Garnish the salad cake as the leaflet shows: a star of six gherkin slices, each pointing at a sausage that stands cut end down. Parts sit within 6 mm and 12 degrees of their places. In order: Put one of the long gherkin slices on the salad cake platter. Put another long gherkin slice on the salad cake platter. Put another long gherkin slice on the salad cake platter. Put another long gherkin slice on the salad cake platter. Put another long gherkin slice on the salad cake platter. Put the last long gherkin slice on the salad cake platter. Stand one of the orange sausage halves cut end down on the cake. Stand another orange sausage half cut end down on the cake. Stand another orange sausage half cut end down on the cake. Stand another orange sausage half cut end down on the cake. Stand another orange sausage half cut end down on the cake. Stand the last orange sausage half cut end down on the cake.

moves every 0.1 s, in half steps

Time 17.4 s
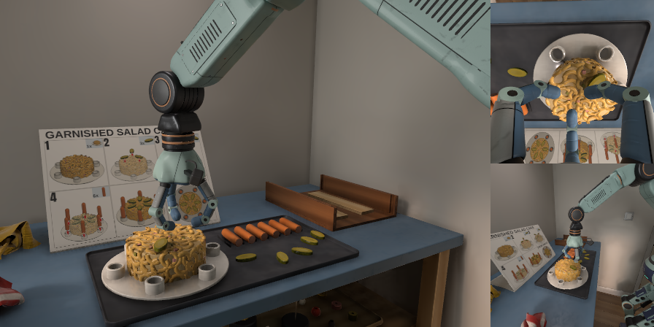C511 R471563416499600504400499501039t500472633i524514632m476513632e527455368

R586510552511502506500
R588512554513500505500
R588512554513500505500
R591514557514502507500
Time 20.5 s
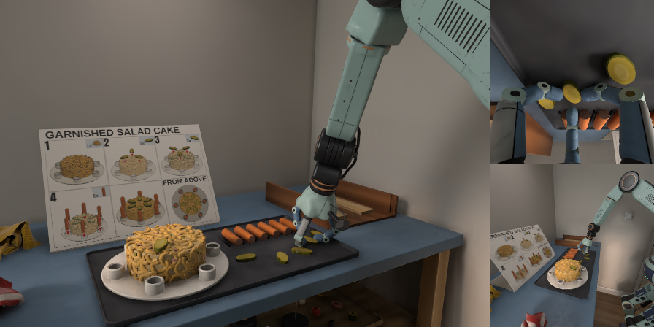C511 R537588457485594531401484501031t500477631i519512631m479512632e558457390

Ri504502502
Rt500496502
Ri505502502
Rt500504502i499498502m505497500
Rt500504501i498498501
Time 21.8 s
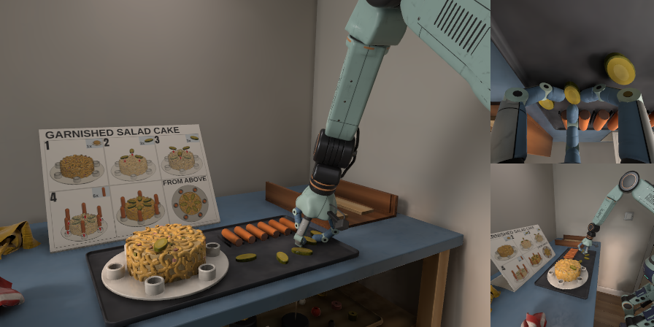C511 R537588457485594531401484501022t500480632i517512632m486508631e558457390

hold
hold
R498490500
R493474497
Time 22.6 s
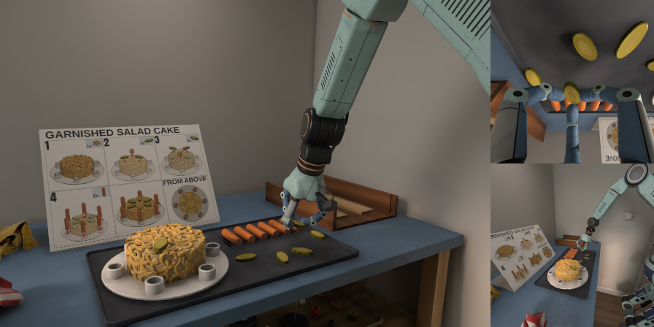C511 R527575454484594531401484498022t500480632i517511632m486508631e556450383

R417462472500490500500
R410468469500488500500
R406476468500488500500
R402482469498488500500
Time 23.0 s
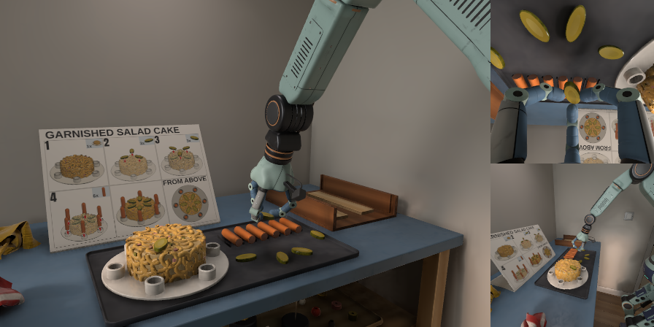C511 R507568447482594529402485490022t500480632i517511632m486508631e549448377

R399486465498488500500
R397488466500486500500
R397490466500486500500
R399494465500488500500
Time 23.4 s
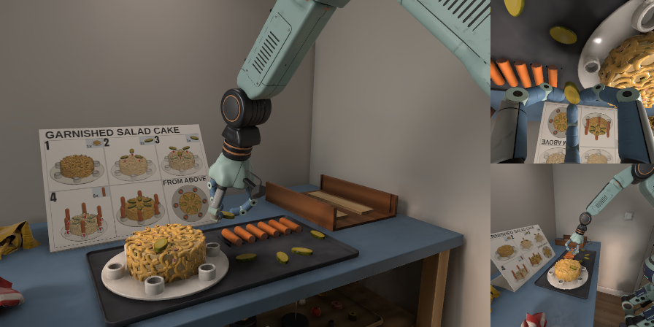C511 R485566439480594527403485481022t500480632i517511632m486508631e541449373

R401494465500488502500
R403496466498488502500
R408498470498488500500
R411498471500490500500
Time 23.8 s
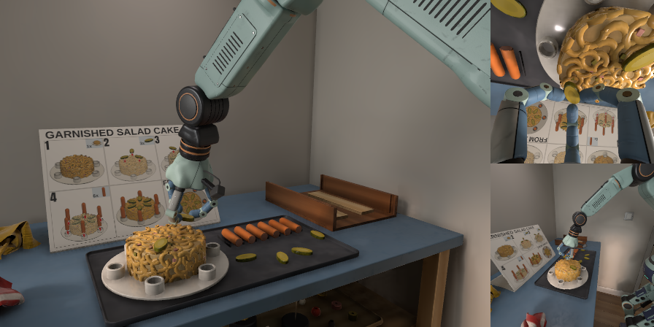C511 R464565432478594525405485472022t500480632i517511632m486508631e531454371

R417500472
R425504474500498502500
R449508482
R469510488
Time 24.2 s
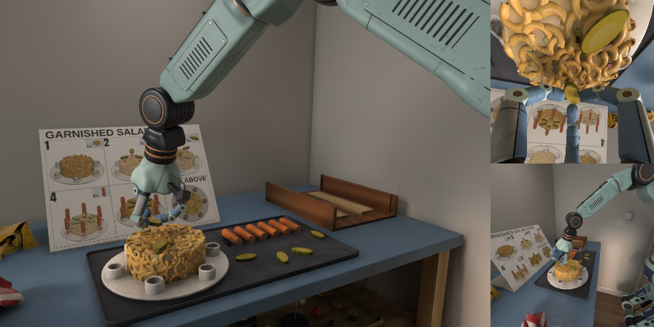C511 R450566427477594525405485471022t500480632i517511632m486508631e523460369

R487508495
hold
hold
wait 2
R499504504498498500500
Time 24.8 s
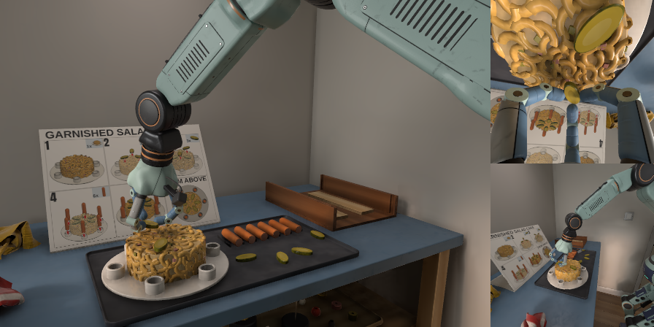C511 R449567426477594525406485471022t500480632i517511632m486508631e522461369

R499508506498496500500
R499512504
R500512502
R500508500
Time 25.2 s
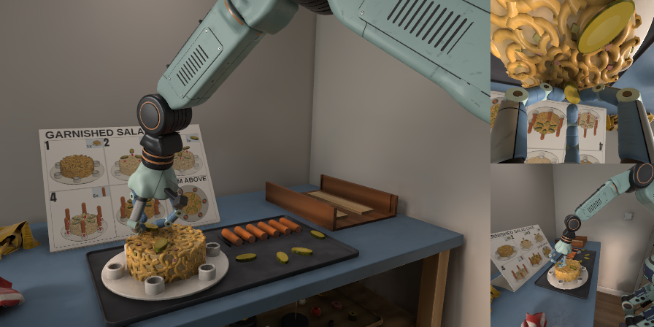C511 R448569427476594524406484469022t500480632i517511632m486508631e522462370

hold
hold
hold
Rt500501500i500498500
Rt500501500i499500500
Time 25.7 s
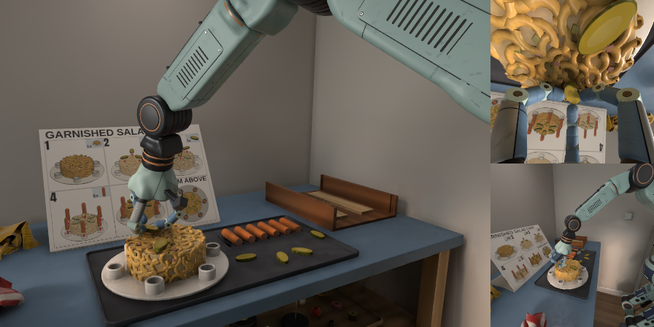C511 R448569427476594524406484469022t500480632i517511632m486508631e522462370

Rt500498500i502501500m498501500
Rt500495500i504502500m496502500
Rt500495500i504502500m495503500
Rm494503500
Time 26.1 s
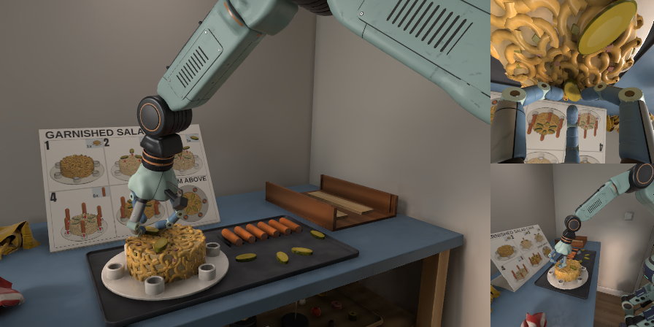C511 R448569427476594524406484469029t500476632i520512632m483510631e522462370

Rm495503501
Ri501500500
R500492500
R500478500
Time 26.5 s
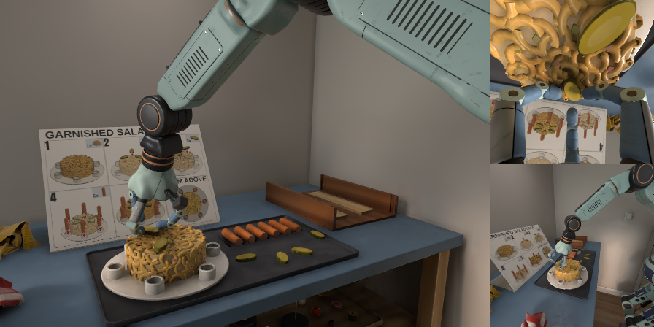C511 R448569427476594524406484469035t500474632i522513632m479512632e522462370

R510468500
R527462501497498496500
R548472505495484495500
R569496507494462491500
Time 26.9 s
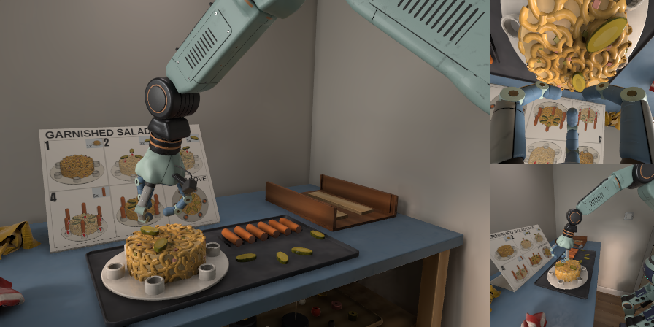C511 R454562427477595521407485465035t500474632i522513632m479513632e527457369

R579514508494448491500
R577520507493442495500
R575522505496440499500
R577524507498440502500
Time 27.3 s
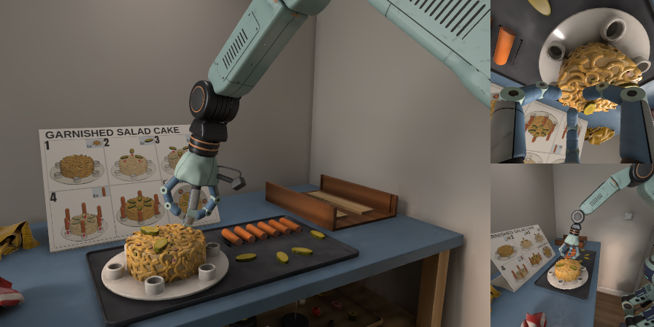C511 R471566429475597507429487431035t500474632i522513632m479513632e535454374

R577524507500442508500
R575526505500442510500
R575530505502450510500
R576536505502466508500
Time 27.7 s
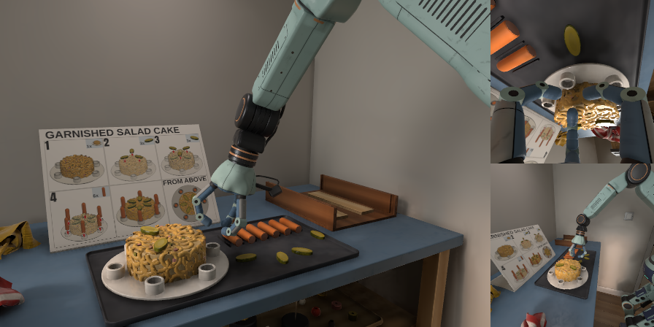C511 R488572430468595496464484408035t500474632i522513632m479513632e543454379

R562536504501482504500
R537532503500492500500
R516522501
R506510501
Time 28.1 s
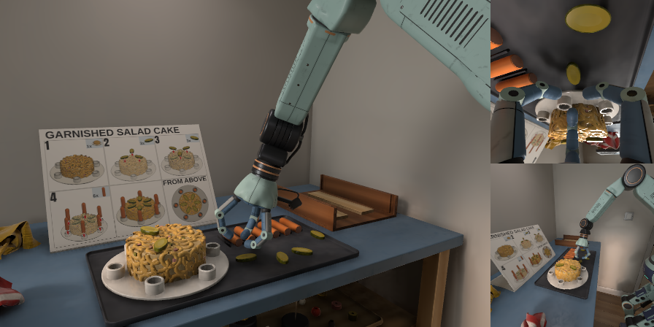C511 R497578430467594493472483405035t500474632i522513632m479513632e546456383

hold
hold
hold
hold
R500510500
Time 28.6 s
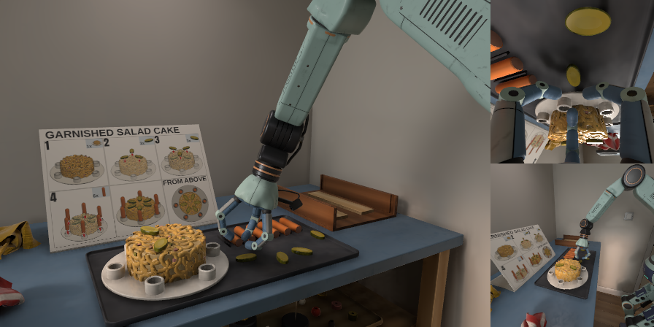C511 R497579430467594493472483405035t500474632i522513632m479513632e546456383

R500522498
R502532498
R502536498
R502532498
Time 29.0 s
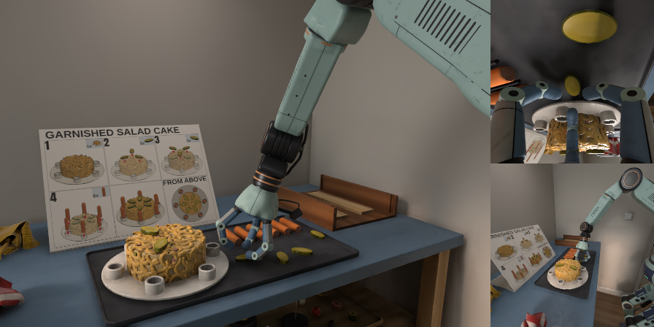C511 R497585430467594493472483405035t500474632i522513632m479513632e544459386

R500522500502500502500
R500512500
hold
hold
Rt500505501i497497501m504498500
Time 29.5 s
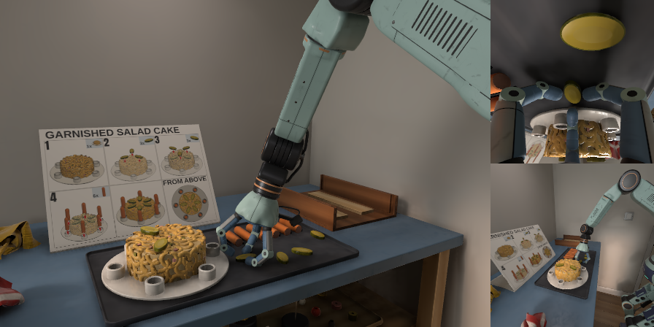C511 R497588430467594494472484405034t500475631i521513632m479513632e544460387

R500502500
Rm504497500
Rt500500501m504497500
Rt500499499i499498499m501499499
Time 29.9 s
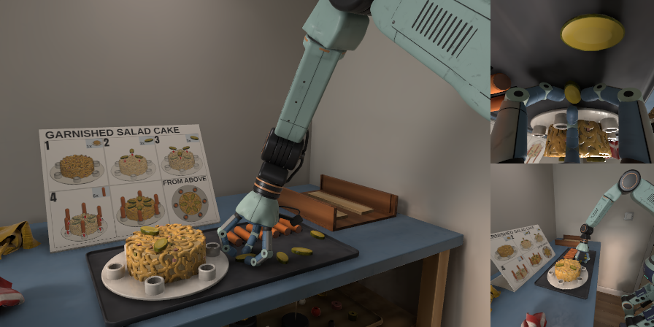C511 R498587430467594494472484405026t500479632i518512632m483510632e544460387

Rt500501499i497497498m502499498
hold
Rt500503500i497497499m502499499
Rt500502500
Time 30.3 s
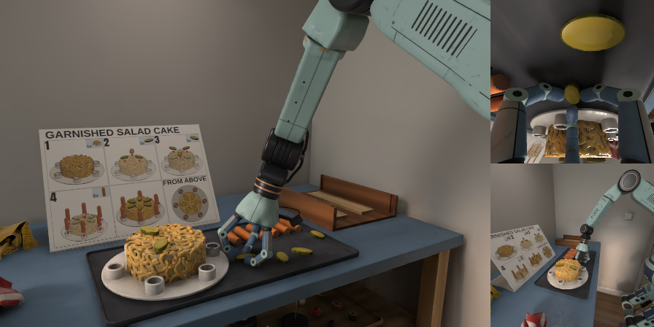C511 R497588430467594494472484405023t500479632i517511632m485509631e544461387

hold
R498500498
R498490498
R498476498t500502499
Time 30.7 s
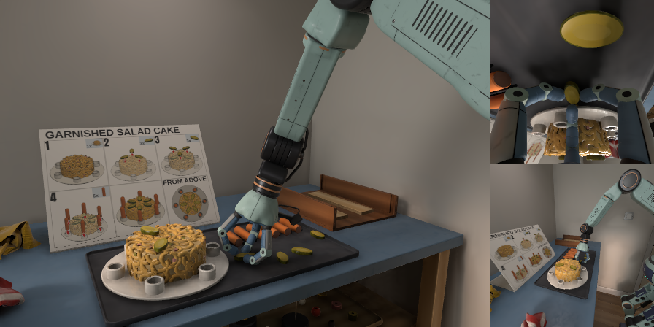C511 R497586430466594494472484405022t500479632i517511632m486508630e544460386

R494454499500498500500t500502499
R483436497498496500500
R464426495498490500500i499497499
R447430490500486500500
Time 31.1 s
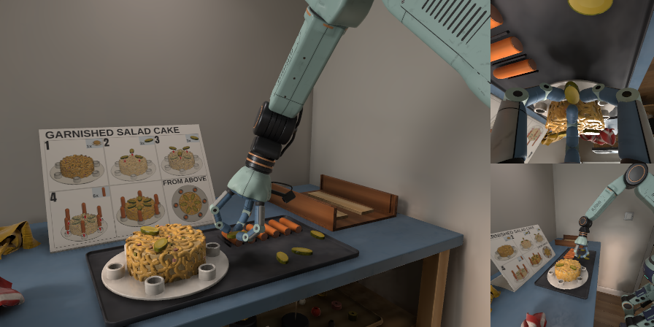C511 R492572429467594492477484404022t500480632i517511632m486508630e545454381

R426444486500484500500
R413460483500484500500
R413476483500488500500
R423490485500492500500
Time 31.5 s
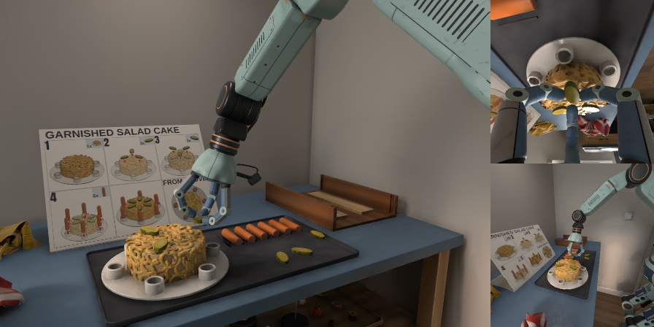C511 R474564425468594489487484402022t500480632i517510632m486508630e539454377

R449502490
R472510493
R489508498
hold
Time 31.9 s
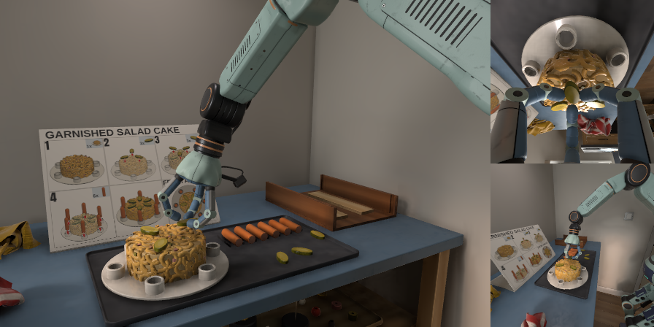C511 R468566424468594489488484402022t500480632i517510632m486508630e535457377

hold
hold
hold
R500508502500498502500
R500518502
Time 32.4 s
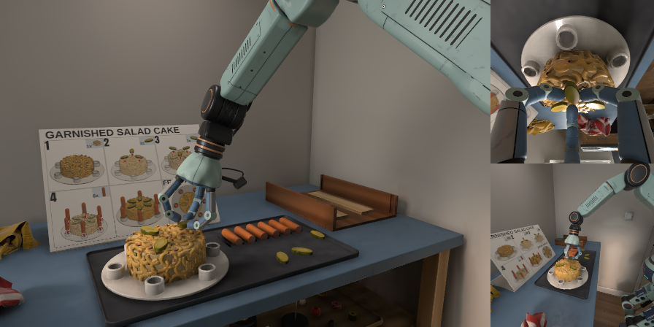C511 R468567424468594489489484402022t500480632i517510632m486508630e535457378

R500520502500498500500
R500518502
hold
R500504500
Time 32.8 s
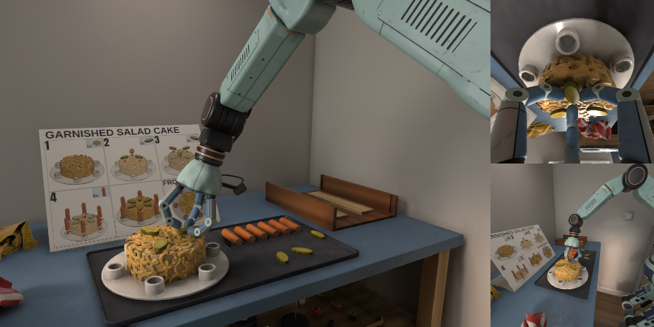C511 R468570424468594488489484402022t500480632i517510632m486508630e534459379

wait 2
Ri499498499
Rt500501500i500499500
Rt500499500i501501500m499501500
Rt500496500i503502500m497502500
Rt500495500i504502500m496502500
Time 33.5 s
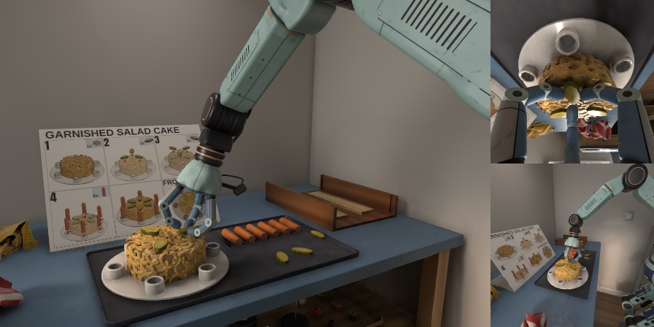C511 R468570424468594488489484402025t500478632i518511632m485509630e534459379

Rm496502500
Rm496502501
Rm496502502
R500498500i501500500
